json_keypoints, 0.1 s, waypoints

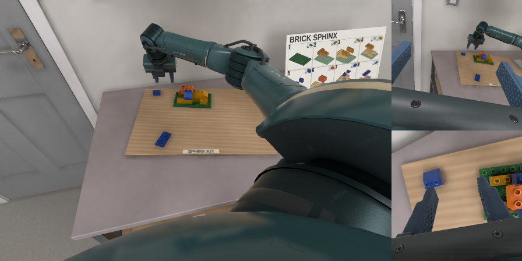R 653 -419 99, 31 -29 -91, -68 -73 0, 51. L 310 242 435, 65 -76 -7, -76 -65 -5, 110. Base. Head -44 47. Camera 87 -55 493, 50 -47 -73, -69 -72 0
{"right": {"points": [616.0, -384.9, 208.1, 677.6, -393.2, 99.4, 629.0, -445.7, 99.4]}, "left": {"points": [232.0, 332.4, 443.4, 260.5, 199.5, 431.9, 359.3, 283.7, 438.0]}, "base": [0.0, 0.0, 0.000], "head": [-0.762, 0.813]}

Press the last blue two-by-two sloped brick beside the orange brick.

{"right": {"points": [642.6, -364.2, 186.8, 715.0, -379.6, 85.8, 667.9, -433.3, 85.4]}, "left": {"points": [232.1, 332.5, 443.3, 260.6, 199.6, 431.9, 359.5, 283.7, 438.0]}, "base": [-0.2, 0.1, 0.000], "head": [-0.748, 0.806]}
